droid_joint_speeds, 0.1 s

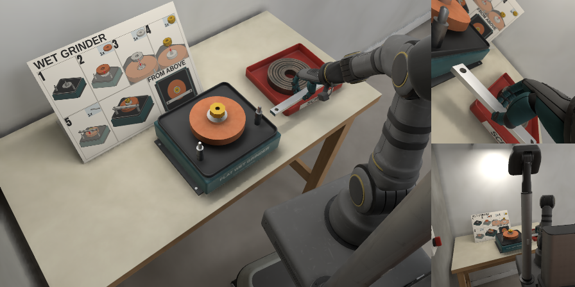R joints 18 9 -7 130 75 26 -104, 447 -87 86, 6 2 -100, 97 24 6, 17, tips 13 24 104, 19 54 106, 5 54 105. Torso joints 504. Base. Camera -126 464 881, 52 -25 -81, -42 -91 2

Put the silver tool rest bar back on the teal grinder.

[-0.47, 0.06, 0.05, -0.47, -0.91, -0.17, 1.38, 0.98, 0.000, 0.000, 0.000, 0.000, 0.000, 0.000, 0.000, 0.000, 0.000, 0.000, 0.000, 0.000, 0.00]
